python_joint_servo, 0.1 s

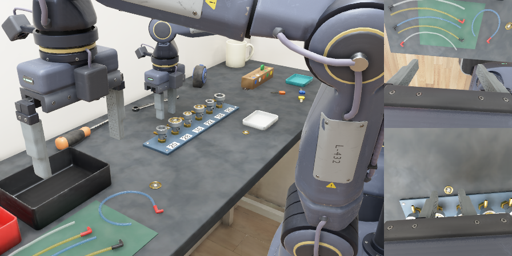R joints -26 47 2 61 -20 81 32, 550 -13 47, 1 0 -100, 0 -100 0, 37. L joints 17 -5 -2 76 -19 101 -24, 316 436 220, 0 0 -100, 0 -100 0, 110. Torso joints 374. Camera -53 708 465, 52 -73 -45, -81 -58 0
right.servo_j([-0.454, 0.827, 0.033, 1.071, -0.345, 1.409, 0.559])
right.gripper.move(0.037)
left.servo_j([0.300, -0.079, -0.036, 1.325, -0.338, 1.764, -0.425])
left.gripper.move(0.110)
torso.move(0.374)

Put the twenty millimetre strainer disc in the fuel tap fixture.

right.servo_j([-0.440, 0.845, 0.032, 1.079, -0.341, 1.390, 0.553])
left.servo_j([0.300, -0.080, -0.036, 1.326, -0.338, 1.765, -0.425])
